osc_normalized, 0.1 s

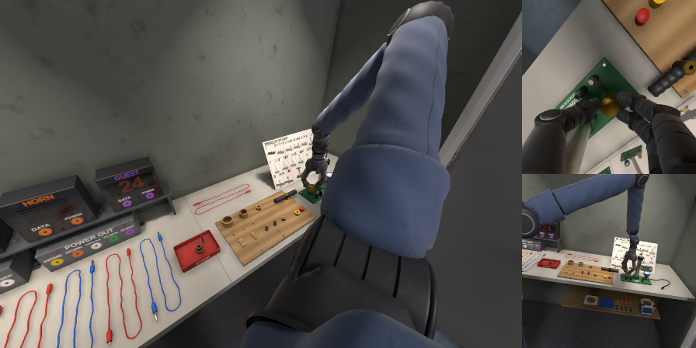R 313 -956 62, 1 -1 -100, 93 36 0, 23, tips 0 -24 176, 15 22 177, -15 23 177. Base. Head -57 33. Camera 101 -86 701, 45 -70 -55, -84 -54 0

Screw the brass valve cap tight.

[-0.002, 0.003, -0.001, 0.005, -0.008, -0.310, 0.89, 0.000, 0.000, 0.000, 0.000, 0.000, 0.000, 0.000, 0.000, 0.000, 0.000, 0.000, 0.000, 0.000, 0.000]
